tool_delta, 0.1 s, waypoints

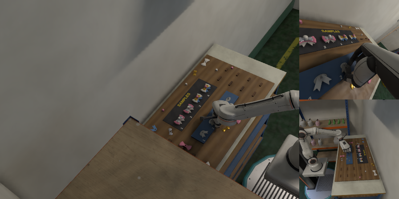R 189 1472 957, -5 100 1, 7 -1 100, 1, tips 24 51 154, 26 82 156, 9 64 89, -14 61 80, -31 60 73. Base. Camera 2332, -9 79 61, 99 12 0

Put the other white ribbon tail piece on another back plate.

R501500500500501500504t500497500i500503500m500499501r500500500l501499501 B500499500
